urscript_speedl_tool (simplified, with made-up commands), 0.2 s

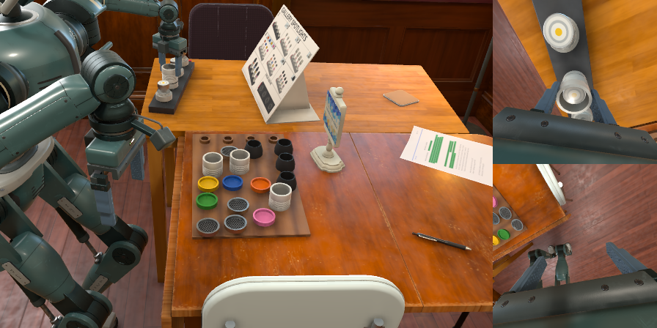R -173 518 628, 1 100 0, -20 0 -98, 110. L -225 749 1596, -1 100 1, 86 1 -51, 55. Base. Camera 838, 3 58 81, 100 -5 0

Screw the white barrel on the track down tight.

right: speedl(in_tool([0.000, 0.000, 0.000, 0.00, 0.00, 0.00]), a=5)
right: rq_move(0)
left: speedl(in_tool([0.001, -0.002, -0.001, -0.03, 0.03, 2.09]), a=5)
left: rq_move(133)
set_base([0.000, 0.000, 0.00])
